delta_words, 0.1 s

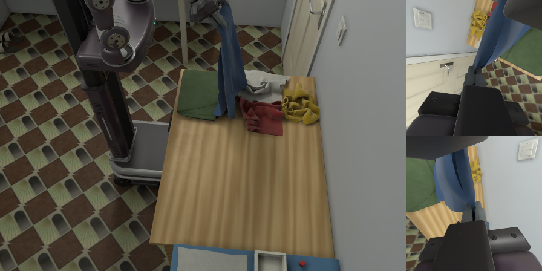R 65 876 1112, 64 77 -6, 77 -64 -7, 9. L 81 875 1249, 63 77 -6, -77 63 -3, 5. Base. Camera 2140, -1 83 57, 100 1 0

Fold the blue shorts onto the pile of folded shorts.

R left 20 down 10 away 9 tipaway 1 tipleft 2 close 4 L left 21 down 11 away 9 tipleft 2 close 1
